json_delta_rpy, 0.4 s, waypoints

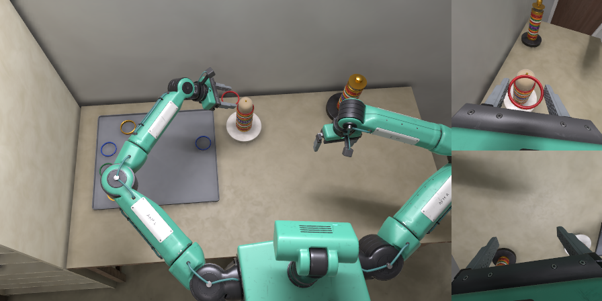R 451 -218 1071, 0 0 -100, 0 100 0, 110. L 712 93 1031, 8 -81 -58, -100 -9 0, 65. Base. Camera -56 220 2281, 41 -6 -91, -15 -99 0

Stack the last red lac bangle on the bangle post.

{"right": {"position": {"x": 0.0, "y": -0.4, "z": -0.1}}, "left": {"position": {"x": 4.3, "y": -62.7, "z": -13.8}, "rotation": {"roll": 0.0, "pitch": -0.1, "yaw": 0.1}, "grip": 0.50}, "base": {"forward": -0.1, "left": -0.1, "turn_left": 0.0}}
